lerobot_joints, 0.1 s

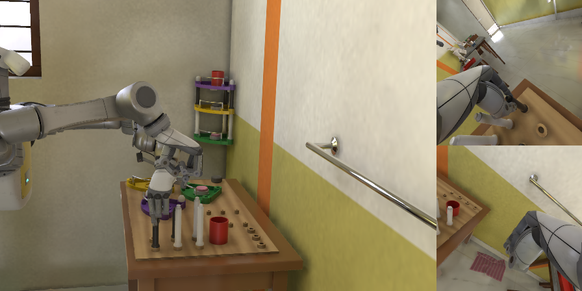R joints 94 109 -79 119 93 -63 34, 550 -500 280, 0 1 -100, 100 0 0, 0, tips 22 48 87, 19 51 134, 6 47 80, -11 43 72. L joints 93 14 -73 89 101 -52 -15, 508 -267 100, 0 -2 -100, 26 97 -2, 3, tips 16 -36 134, 17 -63 135, 7 -47 75, -11 -44 66. Torso joints 555. Base. Camera 364 -1765 663, 20 95 -22, 98 -20 3
{"right_j1.pos": 93.7, "right_j2.pos": 109.2, "right_j3.pos": -79.0, "right_j4.pos": 118.6, "right_j5.pos": 92.5, "right_j6.pos": -62.5, "right_j7.pos": 34.0, "right_grip.pos": 0, "right_thumb_x.pos": 22.5, "right_thumb_y.pos": 47.5, "right_thumb_z.pos": 86.6, "right_index_x.pos": 19.0, "right_index_y.pos": 51.4, "right_index_z.pos": 134.4, "right_middle_x.pos": 6.5, "right_middle_y.pos": 47.1, "right_middle_z.pos": 80.4, "right_ring_x.pos": -11.0, "right_ring_y.pos": 43.4, "right_ring_z.pos": 71.7, "left_j1.pos": 93.1, "left_j2.pos": 14.1, "left_j3.pos": -73.5, "left_j4.pos": 89.4, "left_j5.pos": 100.9, "left_j6.pos": -51.8, "left_j7.pos": -15.1, "left_grip.pos": 3, "left_thumb_x.pos": 16.2, "left_thumb_y.pos": -36.0, "left_thumb_z.pos": 133.6, "left_index_x.pos": 17.0, "left_index_y.pos": -63.3, "left_index_z.pos": 135.1, "left_middle_x.pos": 6.7, "left_middle_y.pos": -47.2, "left_middle_z.pos": 74.8, "left_ring_x.pos": -10.7, "left_ring_y.pos": -43.7, "left_ring_z.pos": 66.0, "t1.pos": 554.9, "forward.pos": 0.0, "left.pos": 0.0, "turn_left.pos": 0.0}

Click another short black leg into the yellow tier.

{"right_j1.pos": 93.7, "right_j2.pos": 109.2, "right_j3.pos": -79.0, "right_j4.pos": 118.6, "right_j5.pos": 92.5, "right_j6.pos": -62.5, "right_j7.pos": 34.0, "right_grip.pos": 0, "right_thumb_x.pos": 22.6, "right_thumb_y.pos": 47.6, "right_thumb_z.pos": 86.9, "right_index_x.pos": 18.3, "right_index_y.pos": 52.1, "right_index_z.pos": 134.2, "right_middle_x.pos": 6.3, "right_middle_y.pos": 46.9, "right_middle_z.pos": 79.8, "right_ring_x.pos": -11.0, "right_ring_y.pos": 43.1, "right_ring_z.pos": 72.1, "left_j1.pos": 93.3, "left_j2.pos": 14.1, "left_j3.pos": -73.3, "left_j4.pos": 89.5, "left_j5.pos": 101.0, "left_j6.pos": -52.0, "left_j7.pos": -15.0, "left_grip.pos": 0, "left_thumb_x.pos": 19.2, "left_thumb_y.pos": -66.8, "left_thumb_z.pos": 119.4, "left_index_x.pos": 23.1, "left_index_y.pos": -33.1, "left_index_z.pos": 119.9, "left_middle_x.pos": 6.7, "left_middle_y.pos": -47.2, "left_middle_z.pos": 71.8, "left_ring_x.pos": -10.7, "left_ring_y.pos": -44.6, "left_ring_z.pos": 63.0, "t1.pos": 555.0, "forward.pos": 0.0, "left.pos": 0.0, "turn_left.pos": 0.0}
